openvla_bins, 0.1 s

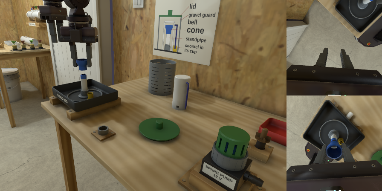R -215 -114 651, -3 93 37, 100 3 1, 38. L -351 -232 757, -3 93 37, -18 36 -92, 34. Camera 301, 3 -93 -37

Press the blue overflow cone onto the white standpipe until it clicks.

128 129 128 128 128 128 0 129 128 128 128 128 128 78
